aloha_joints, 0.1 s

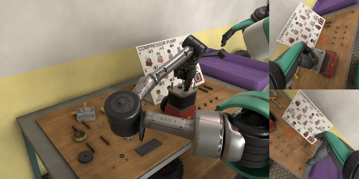R joints 131 91 -79 118 98 -90 19, 419 -345 286, 0 1 -100, 98 19 0, 96, tips 15 -12 123, 21 106 124, 4 106 125, -13 107 122, -28 104 102. L joints 100 38 -67 126 75 -83 45, 417 2 183, 1 1 -100, -75 66 0, 2, tips 16 -34 124, 16 -57 126, 6 -45 63, -10 -43 56, -22 -42 51. Torso joints 197. Base. Camera -67 670 578, 69 -57 -46, -63 -77 1
[1.737, 0.663, -1.168, 2.191, 1.315, -1.455, 0.779, 0.02, 0.016, -0.034, 0.124, 0.016, -0.057, 0.126, 0.006, -0.045, 0.063, -0.010, -0.043, 0.056, -0.022, -0.042, 0.051, 2.281, 1.589, -1.383, 2.057, 1.717, -1.572, 0.327, 1.00, 0.015, -0.012, 0.123, 0.021, 0.106, 0.124, 0.004, 0.106, 0.125, -0.013, 0.107, 0.122, -0.028, 0.104, 0.102, 0.197, 0.000, 0.000, 0.000]

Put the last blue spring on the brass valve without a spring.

[1.737, 0.663, -1.168, 2.190, 1.316, -1.455, 0.778, 0.00, 0.016, -0.036, 0.123, 0.016, -0.054, 0.125, 0.006, -0.045, 0.063, -0.010, -0.043, 0.055, -0.022, -0.042, 0.051, 2.281, 1.589, -1.383, 2.057, 1.717, -1.572, 0.328, 1.00, 0.015, -0.012, 0.123, 0.021, 0.106, 0.124, 0.004, 0.107, 0.125, -0.013, 0.107, 0.122, -0.028, 0.104, 0.102, 0.197, 0.000, 0.000, 0.000]
